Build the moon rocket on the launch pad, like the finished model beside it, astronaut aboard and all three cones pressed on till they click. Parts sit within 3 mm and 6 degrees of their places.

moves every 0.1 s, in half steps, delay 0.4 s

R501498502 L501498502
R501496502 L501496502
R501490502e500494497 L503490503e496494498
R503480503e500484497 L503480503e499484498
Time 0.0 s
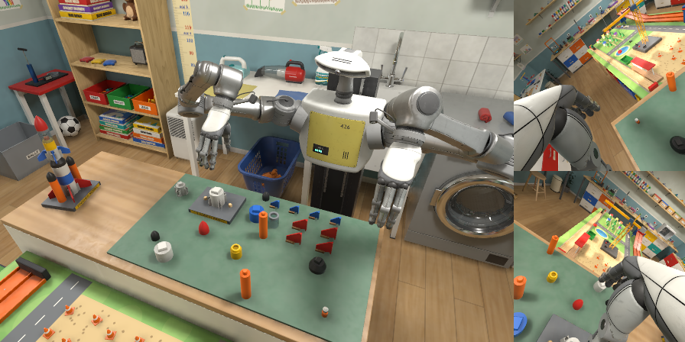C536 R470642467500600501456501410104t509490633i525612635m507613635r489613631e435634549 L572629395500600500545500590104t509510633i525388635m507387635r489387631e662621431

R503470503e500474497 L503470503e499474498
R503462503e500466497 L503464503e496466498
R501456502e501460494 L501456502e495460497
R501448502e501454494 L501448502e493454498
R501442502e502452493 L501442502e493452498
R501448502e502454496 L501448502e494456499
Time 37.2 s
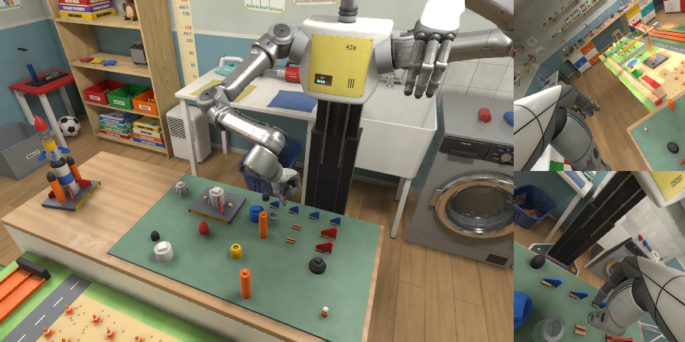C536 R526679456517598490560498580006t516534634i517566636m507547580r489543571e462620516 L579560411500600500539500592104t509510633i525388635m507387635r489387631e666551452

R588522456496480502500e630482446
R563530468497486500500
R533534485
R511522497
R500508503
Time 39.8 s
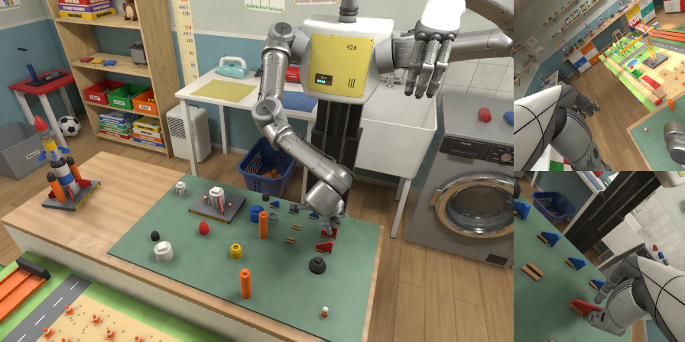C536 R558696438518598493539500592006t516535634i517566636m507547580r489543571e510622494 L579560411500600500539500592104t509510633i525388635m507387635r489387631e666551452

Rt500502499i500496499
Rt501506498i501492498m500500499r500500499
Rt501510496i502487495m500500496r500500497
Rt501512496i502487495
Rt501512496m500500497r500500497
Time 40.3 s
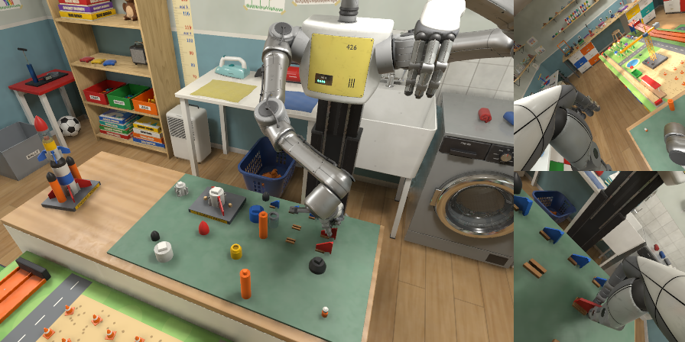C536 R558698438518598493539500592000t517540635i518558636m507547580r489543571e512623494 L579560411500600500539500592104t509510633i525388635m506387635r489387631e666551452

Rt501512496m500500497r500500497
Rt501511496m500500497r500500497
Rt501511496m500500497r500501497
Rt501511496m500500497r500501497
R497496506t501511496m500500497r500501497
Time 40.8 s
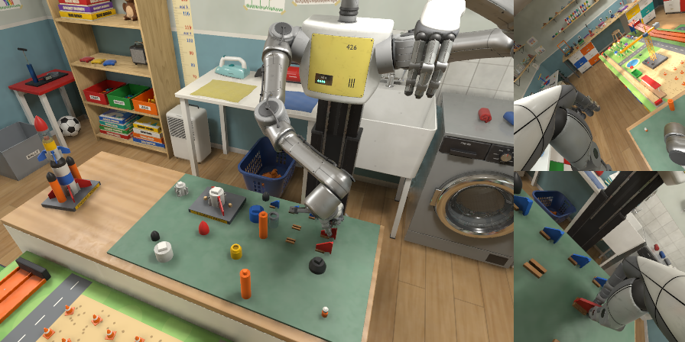C536 R558698438518598493539500592000t517541634i518556636m507547576r489543568e512623494 L579560411500600500539500592104t509510633i525388635m506387635r489387631e666551452

Rt501511496m500500497r500501497
Rt501511496m500500497
Rt501511496m500501498r500501499
Rt501511496m500501498r500502499
Rt501511497
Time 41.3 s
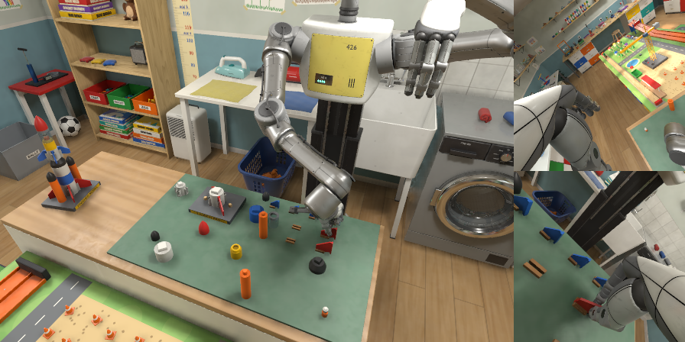C536 R558698438518598493539500592000t517541634i518556636m507548571r489545563e512623494 L579560411500600500539500592104t509510633i525388635m507387635r489387631e666551452

R497490506t501512497
R497478506t501512496i502489496
R488464510499508501500t501512496
R471452519500524500500t501511496e414496516
R452452531500542500500t501511497i502488496e377504535
R436460542500554497500t501511497e363512556
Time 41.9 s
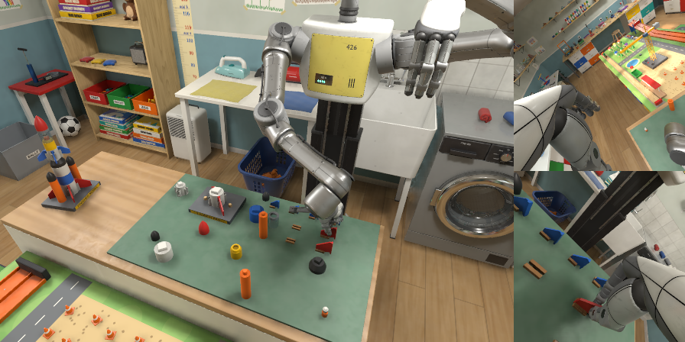C536 R558697439518598493539500592000t517541634i518556636m507549567r489547560e511623494 L579560411500600500539500592104t509510633i525388635m507387635r489387631e666551452

R429472546500560497500t501511496
R428480548500562497500t501511496
R429484546501562499500t501511496
R429486546501562499500t501511496
R428488548501562499500t501511496
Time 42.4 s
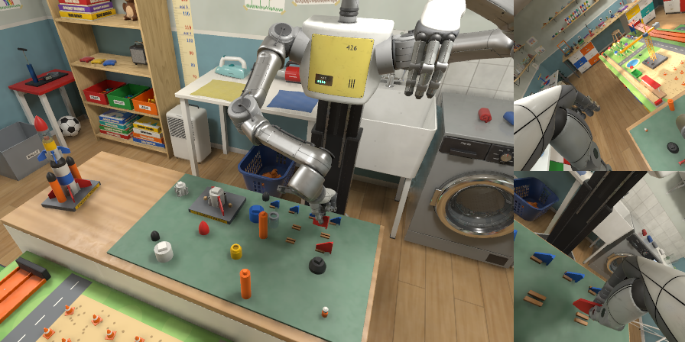C536 R550688443514598487561501579000t517541634i518556636m507549567r489547560e487623501 L579560411500600500539500592104t509510633i525388635m507387635r489387631e666551452

R428488548500562497500t501511496
R428488545500560497500t501511496
R428488545500560500500t501511496
R428488545500560500500t501511496
R431488545500562500500t501511497
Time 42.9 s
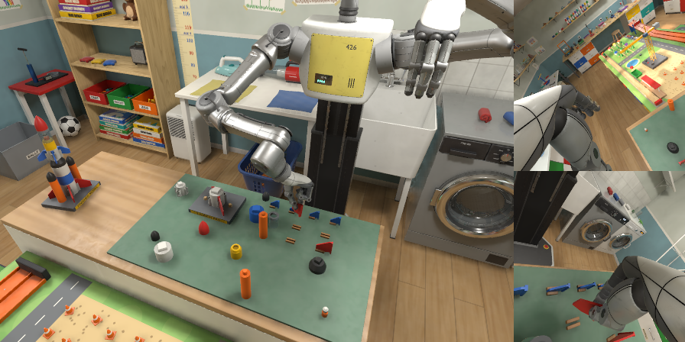C536 R531684455506598482594501535000t517541634i518556636m507549567r489547560e458627524 L579560411500600500539500592104t509510633i525388635m507387635r489387631e667551452

R431488545499562499500t501511497
R431488545499560499500t501511497
R429490543500560500500t501512496
R429490543500562500500t501512496
R429492541500562500500t501511496
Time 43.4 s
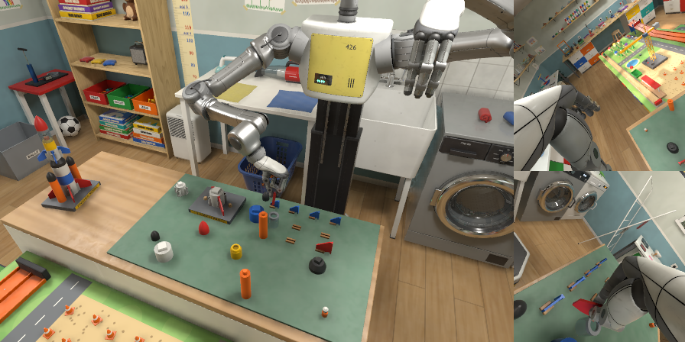C536 R512681466496598481598500481000t517541634i518556636m507549567r489547560e442628551 L579560411500600500539500592104t509510633i525388635m506387635r489387631e666551452

R429494541500562500500t501511496
R426502538501562501500t501511496
R426512535501562501500t501511496
R434520526500548503500t501511496
R449528513500526503500t501511496
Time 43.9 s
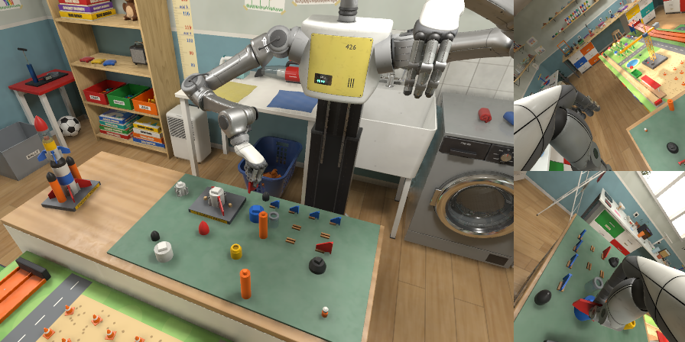C536 R494678477488598485574499433000t517541634i518556636m507549567r489547560e437630576 L579560411500600500539500592104t509510633i525388635m507387635r489387631e666551452

R469526504500510503500t501511497
Rt501511497
R499504501t501512496
Rt501512496
Rt501512496
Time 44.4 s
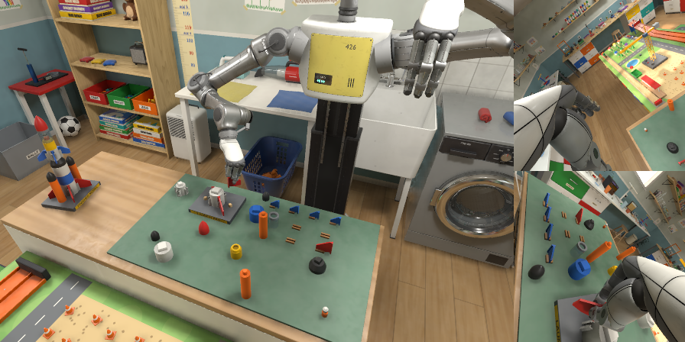C536 R477681484483598492538499408000t517541634i518556636m507549567r489547560e440635591 L579560411500600500539500592104t509510633i525388635m507387635r489387631e666551452

Rt501511496
Rt501511496
R504500498t501511496
Rt501511496
Rt501511496
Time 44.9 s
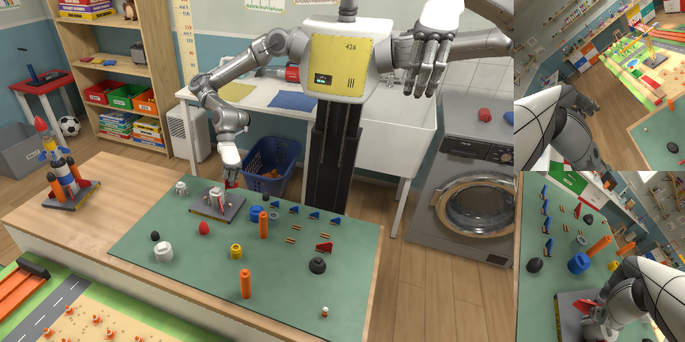C536 R475683484482598492537500407000t517541634i518556636m507549567r489547560e440636592 L579560411500600500539500592104t509510633i525388635m507387635r489387631e666551452

Rt501512496
Rt501512496i502489496
Rt501511496
R497500500496500496500t501511497
R494502497491502495500t501511497
R491504497487502493500t501511497
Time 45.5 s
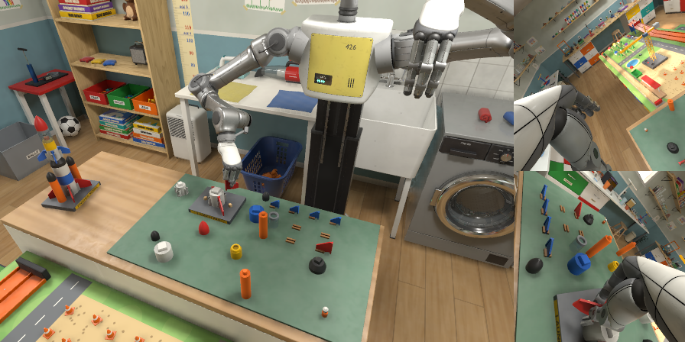C536 R475683484482598492537500407000t517541634i518556636m507549567r489547560e441636592 L579560411500600500539500592104t509510633i525388635m507387635r489387631e666551452

R491504497487502493500t501511496
R493506499
R497508500
R501508501
R501508501
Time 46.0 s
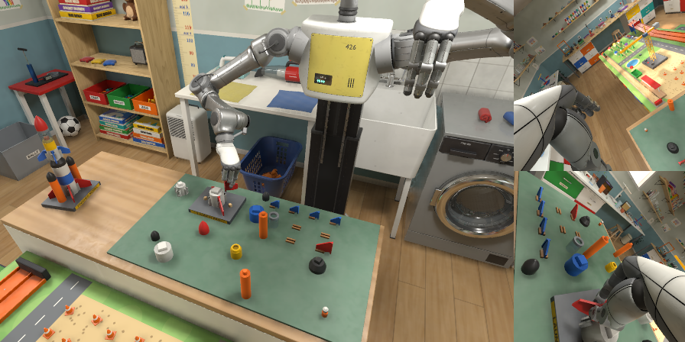C536 R474684483485598488536494407000t517541634i519556636m507549567r489547560e441637594 L579560411500600500539500592104t509510633i525388635m507387635r489387631e666551452

R501516501
R501522501
R503526503
R503524503
R501520501
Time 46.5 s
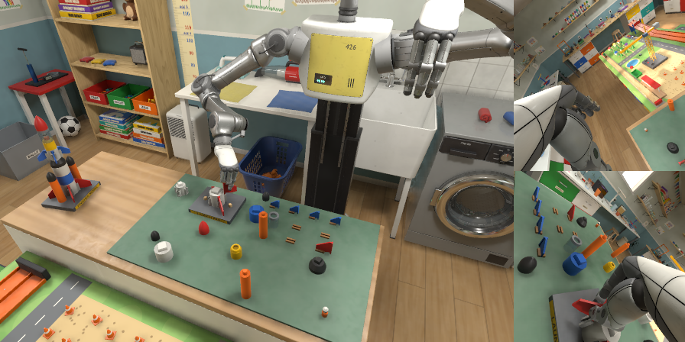C536 R473686482487598484536490407000t517541634i519556636m507549567r489547560e443638596 L579560411500600500539500592104t509510633i525388635m507387635r489387631e666551452

R501514501
R501508501
hold
hold
hold
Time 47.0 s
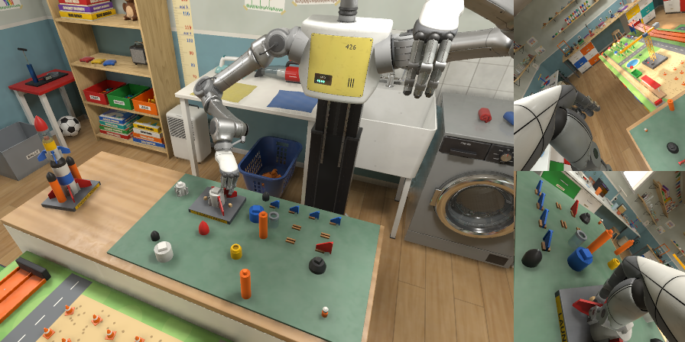C536 R473692482487598484536490407000t517541634i519556636m507549567r489547560e445642597 L579560411500600500539500592104t509510633i525388635m507387635r489387631e666551452

Rt501506498i501494498
Rt500501500i500499500
Rt500499500i500501500
hold
Rt500499500i500501500
hold
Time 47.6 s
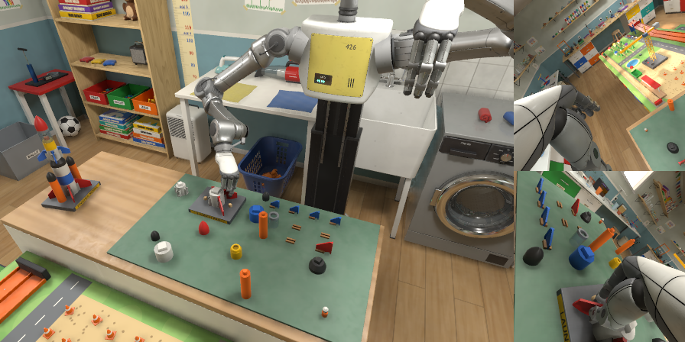C536 R473694482487598484536490407000t517541634i519557636m507549567r489547560e445642597 L579560411500600500539500592104t509510633i525388635m507387635r489387631e666551452

Rt499496500i499504500
Rt499495500i499507499m500499505r500498505
Rr500497507
Ri499504500m500499508r500497507
R503494503t500501500m500500505r500499506
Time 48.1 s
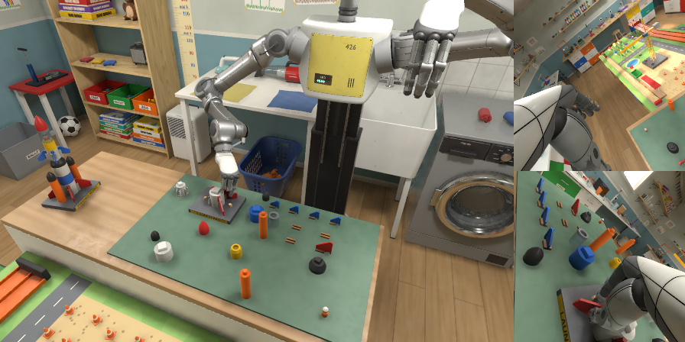C536 R473694482487598484536490407000t517539634i518559636m507549567r489547560e445642597 L579560411500600500539500592104t509510633i525388635m506387635r489387631e666551452

R507482504m500501504
R513468507m500500502r500500503
R519454509m500500502
R530448498499504499500t500499500i500501500m500500502
R549446474500512494500m500500502
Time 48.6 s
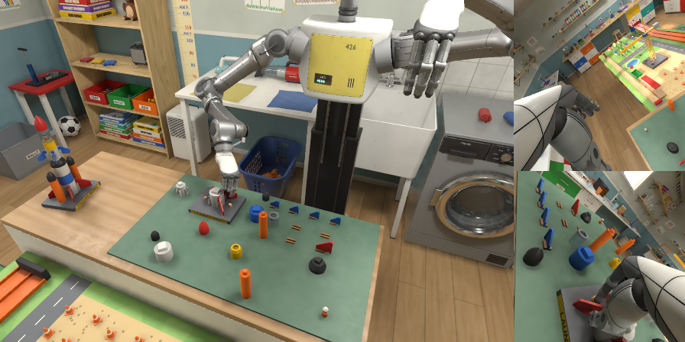C536 R473693482487598484536490407005t516535634i517566636m507547576r489544569e445642597 L579560411500600500539500592104t509510633i525388635m507387635r489387631e666551452

R569454450500520492500m500500502
R583472435501524490500
R591488429501526490500
R595496427501528490500
R594496429501528490500
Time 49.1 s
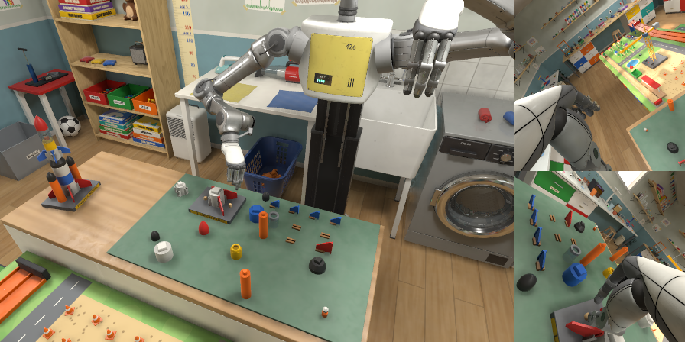C536 R481681480488598485530489405006t516535634i517566636m507547579r489544571e445643594 L579560411500600500539500592104t509510633i525388635m507387635r489387631e666551452

R594498429501526490500
R594500429503526491500
R592500428503526491500e590522398
R592500428503526491500e592512402
R591498429502526489500e593504409
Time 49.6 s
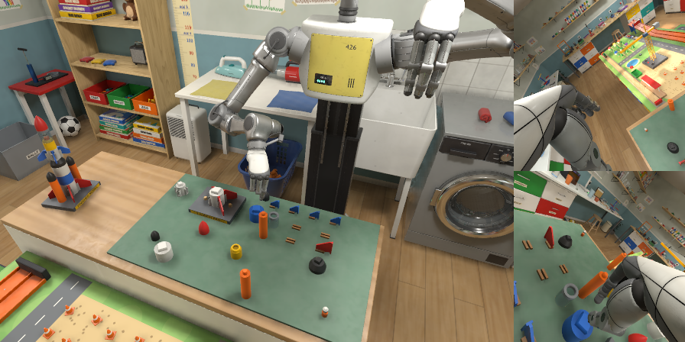C536 R505679461494599489506489401006t516535634i517566636m507547580r489544571e463660567 L579560411500600500539500592104t509510633i525388635m507387635r489387631e666551452

R591498429502526489500e585490409
R591500429504526490500e558464403
R590506431504526490500e538444398
R585514432504524490500e544444409
R570526442504520490500e557466436
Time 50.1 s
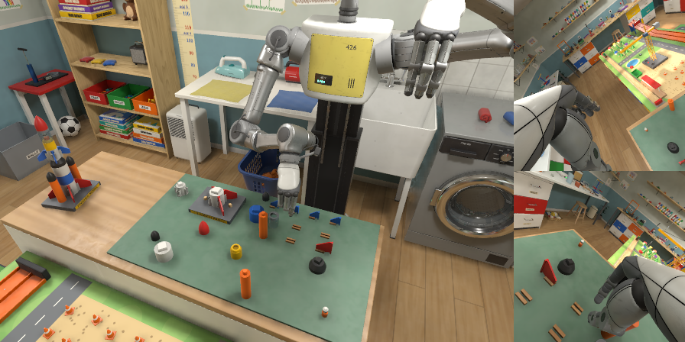C536 R529679442501600493482493402006t516535634i517567636m507547580r489544571e487665542 L579560411500600500539500592104t509510633i525388635m507387635r489387631e666551452

R550534462501512493500e551486466
R525532482500506497500
R506518497
hold
hold
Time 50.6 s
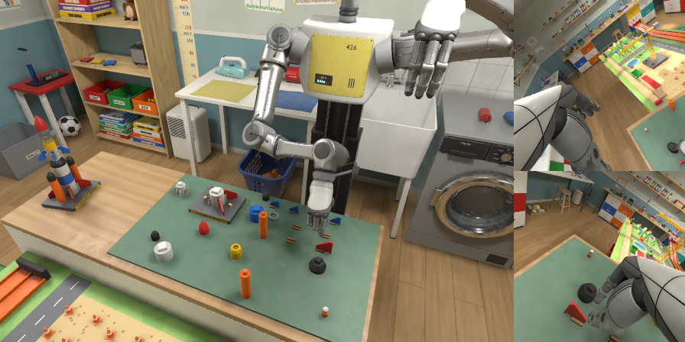C536 R550684425507600497462500408006t516535634i517567636m507547580r489544571e501655519 L579560410500600500539500592104t509510633i525388635m507387635r489387631e666551452

hold
hold
hold
R497498503
hold
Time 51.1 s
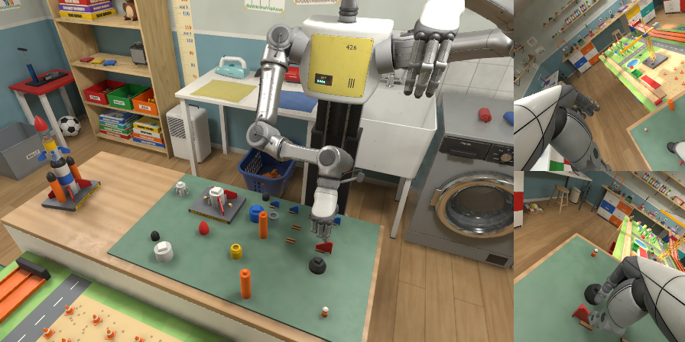C536 R552687423508600497460500408006t516535634i517567636m507547580r489544571e505655518 L579560411500600500539500592104t509510633i525388635m507387635r489387631e666551452

hold
hold
hold
R500500503
R499506504499498499500
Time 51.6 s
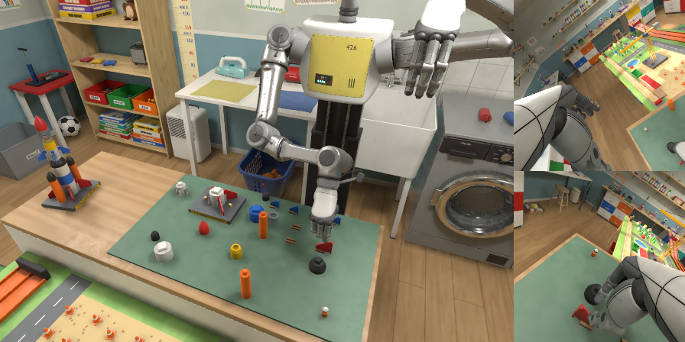C536 R552687423508600497460500408006t516535634i517567636m507547580r489544571e505655518 L579560411500600500539500592104t509510633i525388635m507387635r489387631e666551452

R499524504
R499538504
R500540503
R500530503500500500500t500502500i500497500
R500522503t501505500i500494500
R500514503i500494500
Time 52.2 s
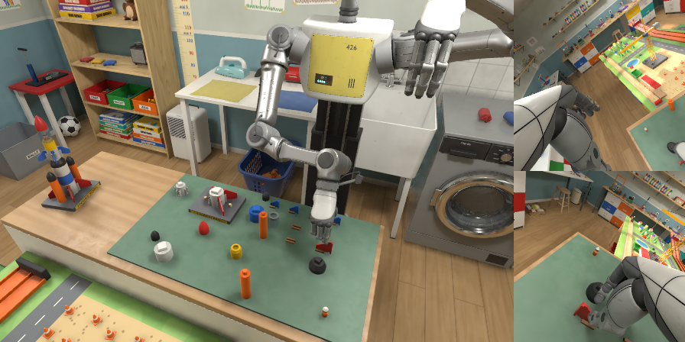C536 R552691424508600496461500408006t516535634i517567636m507547580r489544571e505656519 L579560411500600500539500592104t509510633i525388635m507387635r489387631e666551452

R497506503t501504500i501493499
Rt501504500i501493499
Rt501504500
R500498503t500501499i500498499
Rt500506498i501494498m500500499r500500499
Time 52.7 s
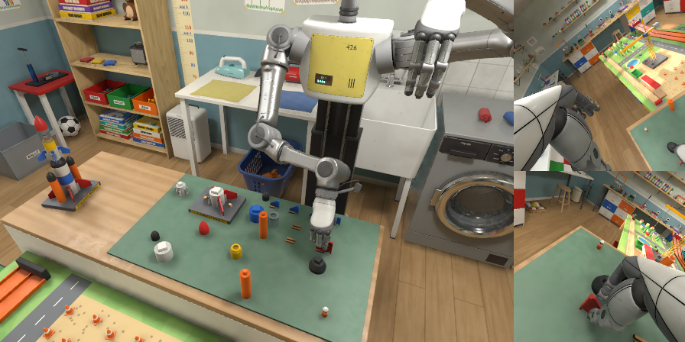C536 R552698424508600497461500408000t517539634i517561636m507547580r489544571e506658521 L579560411500600500539500592104t509510633i525388635m507387635r489387631e666551452

Rt501510496i502490496m500500496r500500497
Rt501511496i502489496
Rt501511497i502489496m500500497r500500497
Rt501511497m500500497r500500497
Rt501511497m500500497r500500497
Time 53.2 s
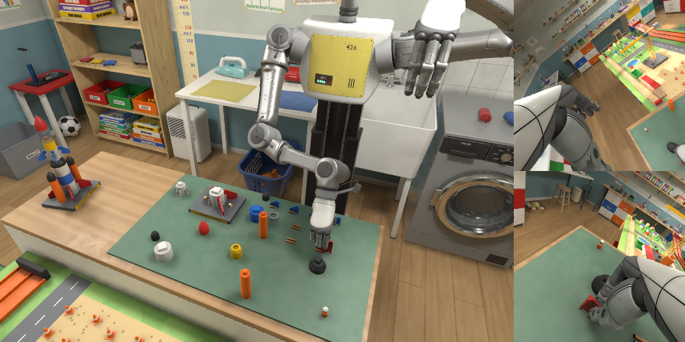C536 R552698424508600497461500408000t517541634i518557636m507547579r489544571e506658521 L579560411500600500539500592104t509510633i525388635m507387635r489387631e666551452

R500496503t501510497m500500497r500500497
R500484503t501510497m500500497r500501497
R499468501t501510497m500500497r500501497
R497442503500496500500t501510497m500500497r500501497e485480481
R497416503500490500500t501510497m500500497
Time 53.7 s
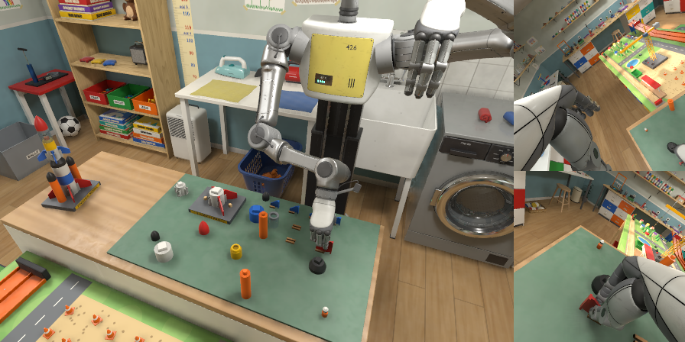C536 R552698424508600497461500408000t517542634i518557636m507548574r489544566e506658521 L579560411500600500539500592104t509510633i525388635m506387635r489387631e666551452

R492396506500486500500t501510496m500501497r500501498
R479390511500482500500e450454472
R457396520500480500500e419446479
R432412532500480500500
R411444543501482499500e419488531
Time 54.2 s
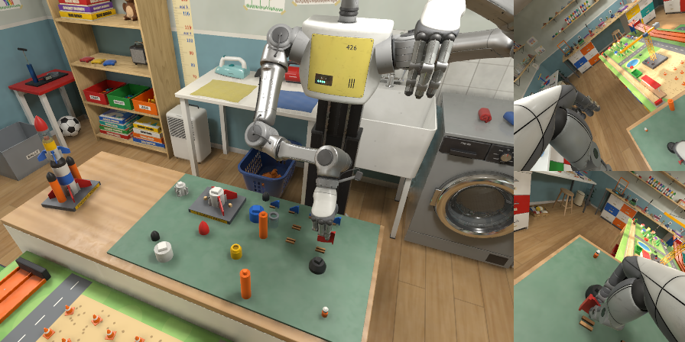C536 R552684424509600497465500406000t517542634i518557636m507548569r489545561e503655519 L579560411500600500539500592104t509510633i525388635m507387635r489387631e666551452

R397470549503482500500e420502551
R391492549501480501500e413502564
R390502550500480500500e409498571
R390506550500482500500e412492577
R391508552501482499500
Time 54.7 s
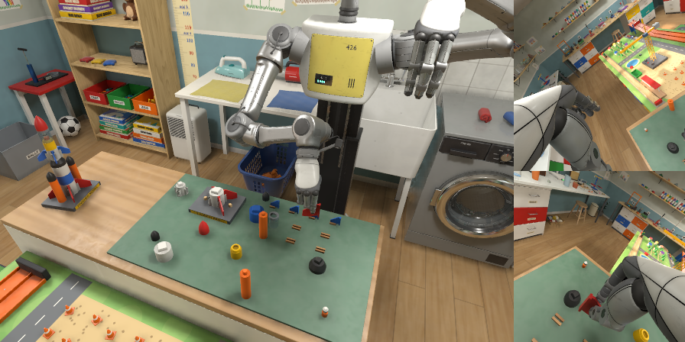C536 R537664430509600498481500402000t517542634i518557635m507549567r489546560e485647518 L579560411500600500539500592104t509510633i525388635m507387635r489387631e666551452

R391506552501482499500
R393506550500480500500
R391506549500480500500
R391506549501482501500
R393506550501482501500
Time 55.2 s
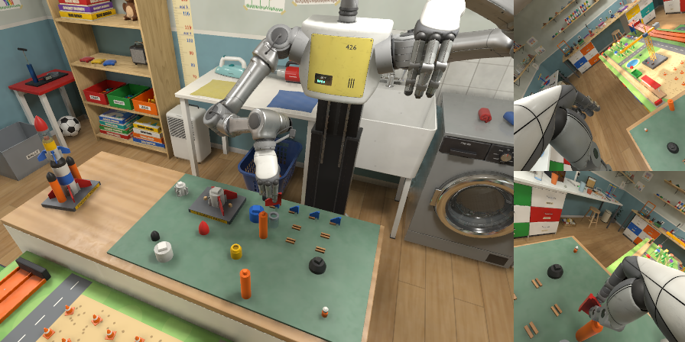C536 R509665443510600500498500400000t517542634i518557635m507549567r489546560e463646537 L579560411500600500539500592104t509510633i525388635m506387635r489387631e666551452

R394506549500482500500
R393506550500482500500
R393508550500482500500
R396512550500482500500
R401522550501480499500
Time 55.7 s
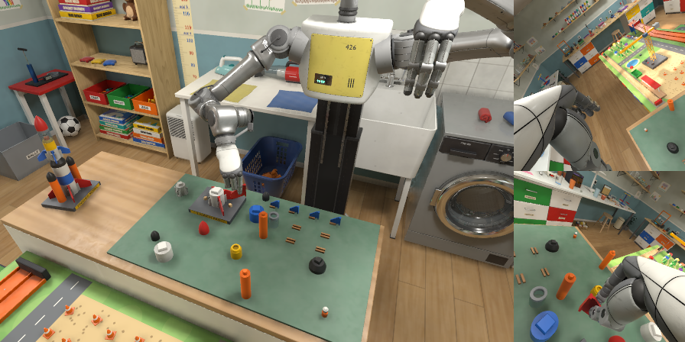C536 R482667455509600501515500401000t517542634i518557635m507549567r489546560e446639559 L579560411500600500539500592104t509510633i525388635m506387635r489387631e666551452

R414542548501480499500
R436560542500484500500
R468562531501490501500
R494550519
R506528508
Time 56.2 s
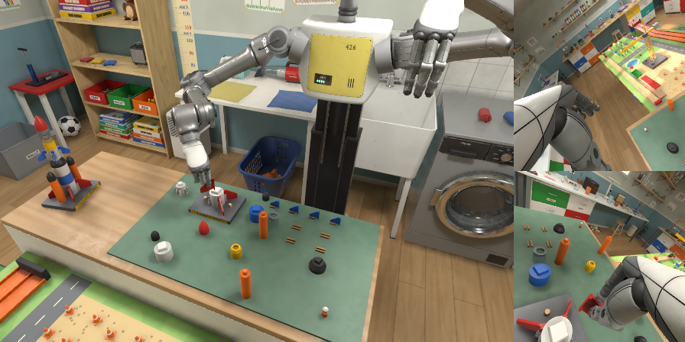C536 R455671468509600503532500405000t517542634i518557635m507549567r489546560e436627576 L579560411500600500539500592104t509510633i525388635m506387635r489387631e666551452

hold
R503498500499500501500
hold
hold
hold
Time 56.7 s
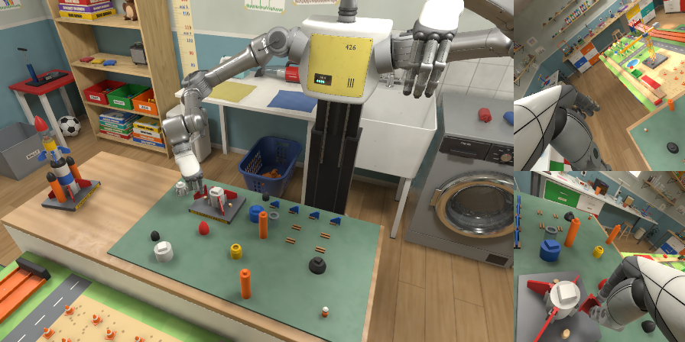C536 R449683473509600504538500407000t517542634i518557635m507549567r489546560e436629582 L579560411500600500539500592104t509510633i525388635m507387635r489387631e666551452

hold
hold
R504496501
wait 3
R507500504496508499500
R511504505491514495500
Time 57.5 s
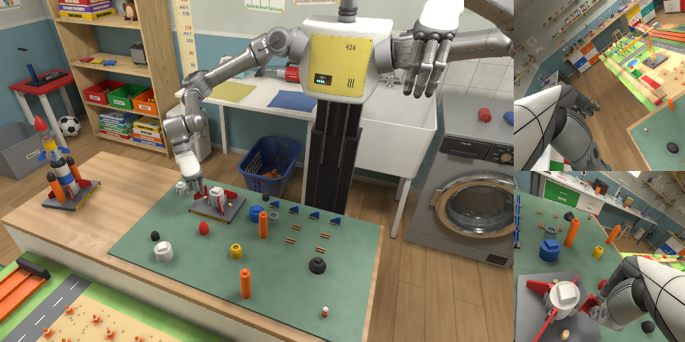C536 R449683473509600503538500407000t517542634i518557635m507549567r489546560e437629582 L579560411500600500539500592104t509510633i525388635m507387635r489387631e666551452

R510508504
R506508503
R503510500
R501512501500502500500
R501516501
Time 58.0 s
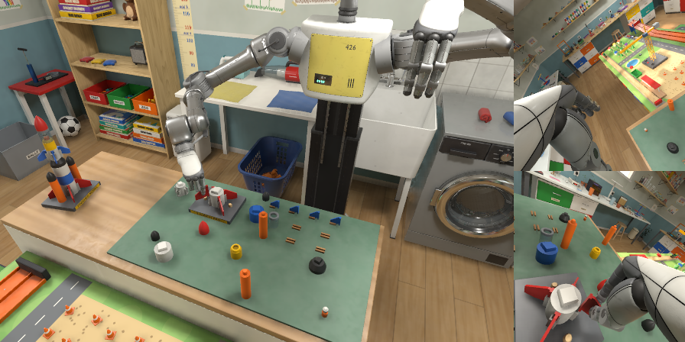C536 R450684473511599499532496405000t517542634i518557635m507549567r489546560e437631584 L579560411500600500539500592104t509510633i525388635m507387635r489387631e666551452

R503522503
R503524503
R501524501
R501520501
R501514501
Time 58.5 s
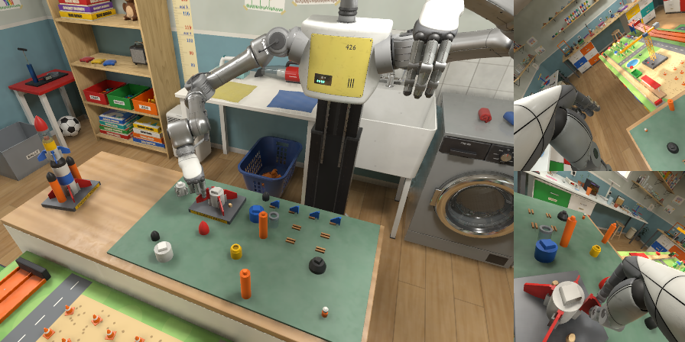C536 R451688473511599499531496405000t517542634i518557635m507549567r489546560e438633585 L579560411500600500539500592104t509510633i525388635m507387635r489387631e666551452

R501506501499500501500
hold
R503498503
hold
Rt501507498i501491497r500501500
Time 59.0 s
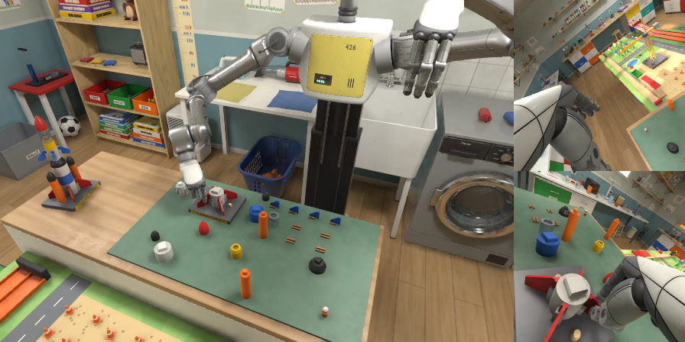C536 R451693473511599499531495405000t517542634i518557635m507549567r489546560e440636584 L579560411500600500539500592104t509510633i525388635m507387635r489387631e666551452

Rt500502499i500497499r500501500
Rt500499500i500501500r500499500
Rr500499500
Ri500501500
Rt500499500i500501500
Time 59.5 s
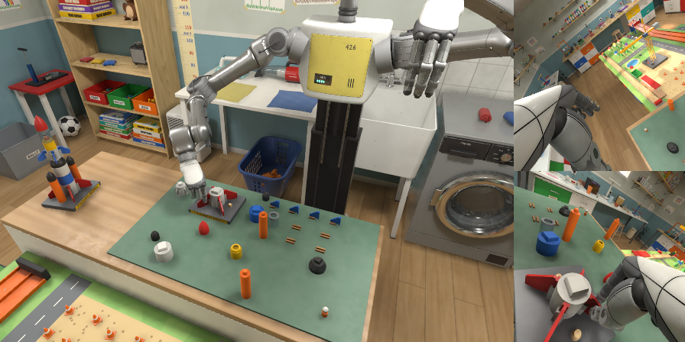C536 R451693473511599498531495405000t517541634i518557636m507549567r489546560e440636585 L579560411500600500539500592104t509510633i525388635m507387635r489387631e666551452

Rt500497500i500503500
Rt499495500i499504500
Rt499497500i499505500m500500502r500499502
Ri499504500m500499505r500499506
R501496501m500497506r500499506
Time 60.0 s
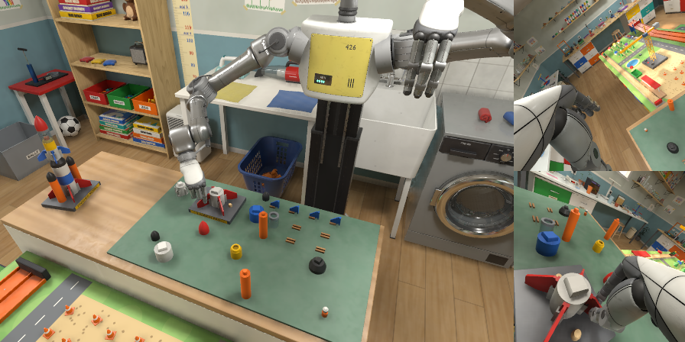C536 R451693473511599498531495405000t517539634i518559636m507549567r489545560e440636585 L579560411500600500539500592104t509510633i525388635m507387635r489387631e666551452

R497486500m500500505r500499506
R491474497m500501505r500499505
R487460496m500501504
R486454495r500500502
R490464496m500500502r500500501
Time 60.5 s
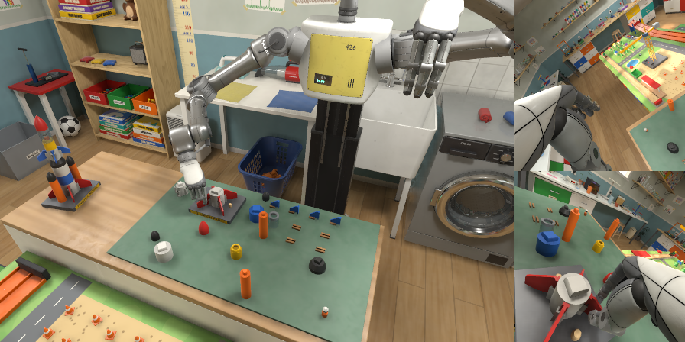C536 R451693473511599499531495405004t516536634i517565636m507546573r489544566e440636585 L579560411500600500539500592104t509510633i525388635m507387635r489387631e666551452

Rm500500502r500500501
hold
Rm500500502
hold
Rt499495501i500507501m499499505
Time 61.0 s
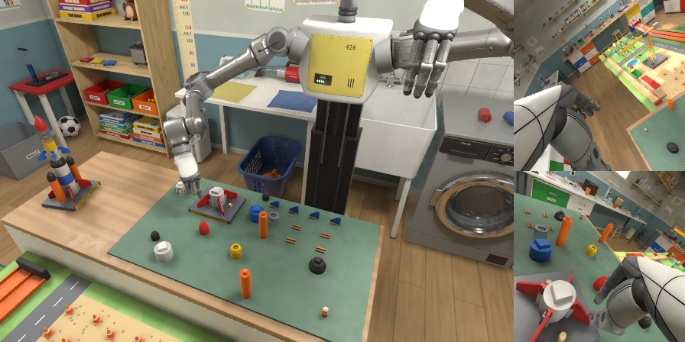C536 R447685472511599498531495405004t516536634i517565636m507548578r489543571e438631584 L579560411500600500539500592104t509510633i525388635m507387635r489387631e666551452

Rt497482503i501522503m499503522
Rt494466502i503535502m498525545
Rt494462498i506534498m499551547
Rt496473496i507525496m500552530
Ri506513497m502537508
Ri503508498m502520500
hold
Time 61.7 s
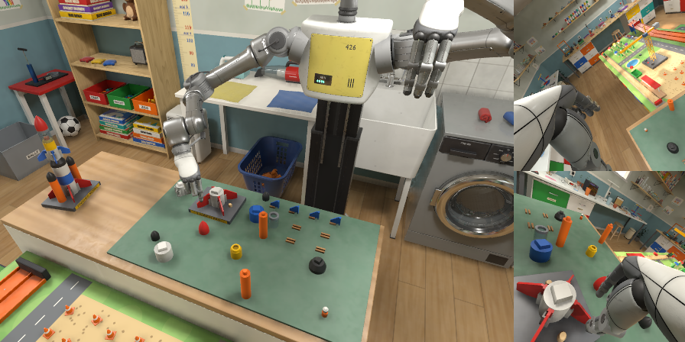C536 R447685472511599498531495405036t513517637i518588639m506552607r489543571e438631584 L579560411500600500539500592104t509510633i525388635m506387635r489387631e666551452

R501496501t500502500i500499500m500497500
R508484497t501505501i500495501m500490500
R518472492t501508500i500492500m500488500
R539464482500504503500t502510500i500491500m500490500
R556466473502508504500t502510500i500491500m500490500
